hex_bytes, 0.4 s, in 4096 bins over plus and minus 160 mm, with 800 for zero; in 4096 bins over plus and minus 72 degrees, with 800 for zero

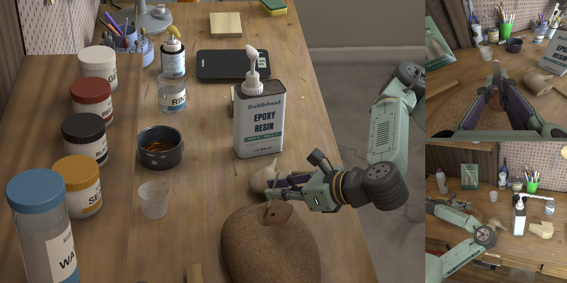R 125 933 1102, -75 45 48, 54 0 84, 8. Base. Camera 1980, 0 59 81, 100 0 0

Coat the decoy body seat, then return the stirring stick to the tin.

7BC8B877A800800800FFF800800800
